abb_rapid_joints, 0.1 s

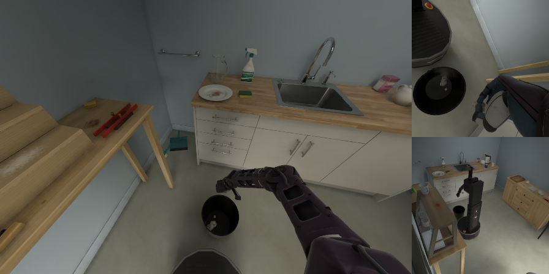R joints 59 18 -125 56 88 -20 -49, 476 -112 662, 23 -38 -89, 1 92 -39, 0, tips 14 30 91, 16 42 91, 6 36 57, -8 35 51, -18 34 46. Torso joints 727. Base. Head 0 45. Camera 133 -1 1451, 71 0 -71, 0 -100 0
MoveAbsJ [59.4,17.9,-125.4,55.5,88.3,-19.6,-49.0], vmax, fine, tool0;
g_MoveTo 0.0;
Set_thumb [13.9,30.3,91.0];
Set_index [16.4,42.2,91.4];
Set_middle [5.7,36.3,57.2];
Set_ring [-8.0,34.7,51.1];
Set_little [-18.2,34.0,46.2];
Set_torso [727.0];
Set_base [0.0,0.0,0.0];
Set_head [-0.1,44.9];

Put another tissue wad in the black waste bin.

MoveAbsJ [49.4,10.8,-112.5,33.9,100.3,-27.3,-73.5], vmax, fine, tool0;
g_MoveTo 0.2;
Set_thumb [14.6,32.9,90.2];
Set_index [16.7,39.8,90.7];
Set_middle [5.7,36.3,57.9];
Set_little [-18.0,34.1,46.1];
Set_base [0.1,-0.1,0.0];
